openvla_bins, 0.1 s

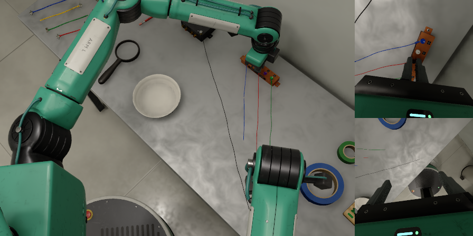R 189 164 821, 10 38 92, 8 92 -39, 110. L 251 -158 1154, 11 38 92, 58 -78 26, 9. Camera 1062, -10 -38 -92

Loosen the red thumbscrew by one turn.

128 128 128 128 128 128 255 128 128 128 128 129 128 55
